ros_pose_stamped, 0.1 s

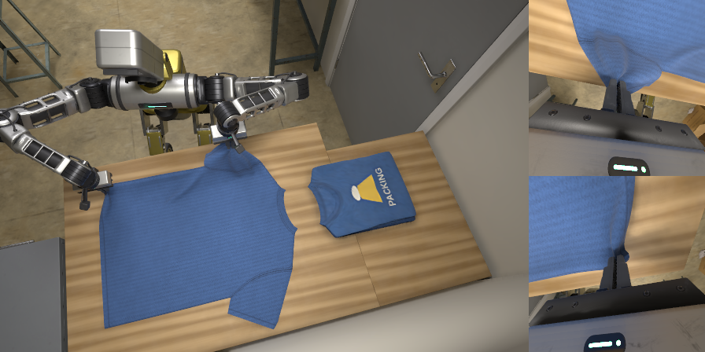R 381 -188 77, -13 -3 -99, 18 -98 0, 3. L 269 263 161, -4 -1 -100, 18 -98 0, 4. Base. Camera 820 324 1223, -37 5 -93, 5 100 3
right_pose: {position: {x: 0.3809, y: -0.1885, z: 0.0768}, orientation: {x: 0.993, y: 0.092, z: -0.068, w: 0.007}}
right_gripper: {position: 0.0032}
left_pose: {position: {x: 0.2691, y: 0.2635, z: 0.1607}, orientation: {x: 0.996, y: 0.092, z: -0.018, w: 0.004}}
left_gripper: {position: 0.0039}
base: {forward: 0.0000, left: 0.0000, turn_left: 0.000}

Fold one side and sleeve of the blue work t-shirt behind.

right_pose: {position: {x: 0.3830, y: -0.1871, z: 0.0757}, orientation: {x: 0.992, y: 0.092, z: -0.083, w: 0.008}}
right_gripper: {position: 0.0046}
left_pose: {position: {x: 0.2746, y: 0.2644, z: 0.1567}, orientation: {x: 0.995, y: 0.092, z: -0.040, w: 0.006}}
left_gripper: {position: 0.0000}
base: {forward: -0.0001, left: 0.0000, turn_left: 0.000}
